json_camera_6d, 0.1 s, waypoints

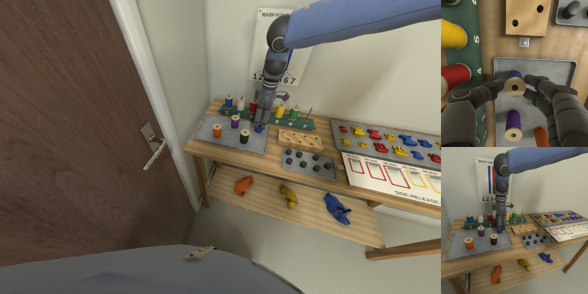R 191 -121 731, -1 66 76, -31 72 -63, 35, tips 0 -31 177, 15 27 179, -15 27 178. Base. Camera 541, 0 -65 -76
{"arm": {"position": [0.191, -0.121, 0.731], "rotation": [0.952, 0.235, -0.197, -0.306, 0.718, -0.625], "gripper": 0.035, "thumb": [0.000, -0.031, 0.177], "index": [0.015, 0.027, 0.179], "middle": [-0.015, 0.027, 0.178]}, "base": [0.000, 0.000, 0.000]}

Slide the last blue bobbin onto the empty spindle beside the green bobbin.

{"arm": {"position": [0.192, -0.121, 0.731], "rotation": [0.952, 0.234, -0.197, -0.306, 0.718, -0.625], "gripper": 0.017, "thumb": [0.000, -0.009, 0.169], "index": [0.015, 0.011, 0.173], "middle": [-0.015, 0.011, 0.173]}, "base": [0.000, 0.000, 0.000]}
